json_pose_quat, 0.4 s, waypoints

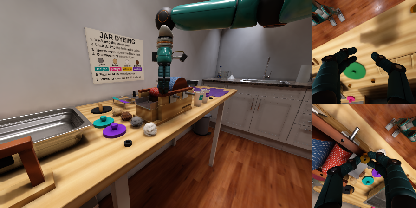R 464 -408 1011, -1 3 -100, -68 74 3, 14, tips 0 -15 145, 12 16 147, -12 15 146. L 454 476 1009, -3 -9 -100, 45 89 -9, 34, tips 0 26 146, 12 -25 146, -12 -25 147. Base. Head -46 17. Camera 174 -67 1084, 67 -68 -30, -72 -70 0
{"right": {"position": [0.464, -0.408, 1.011], "rotation": [0.001, -0.363, 0.932, 0.018], "gripper": 0.014, "thumb": [0.000, -0.015, 0.145], "index": [0.012, 0.016, 0.147], "middle": [-0.012, 0.015, 0.146]}, "left": {"position": [0.454, 0.476, 1.009], "rotation": [0.007, -0.234, -0.971, 0.046], "gripper": 0.034, "thumb": [0.000, 0.026, 0.146], "index": [0.012, -0.025, 0.146], "middle": [-0.012, -0.025, 0.147]}, "base": [0.000, 0.000, 0.000], "head": [-0.799, 0.300]}

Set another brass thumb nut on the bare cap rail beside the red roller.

{"right": {"position": [0.462, -0.409, 1.012], "rotation": [0.006, 0.047, 0.999, 0.022], "gripper": 0.000, "thumb": [0.000, 0.016, 0.127], "index": [0.012, -0.011, 0.134], "middle": [-0.012, -0.008, 0.135]}, "left": {"position": [0.453, 0.476, 1.009], "middle": [-0.012, -0.026, 0.147]}}
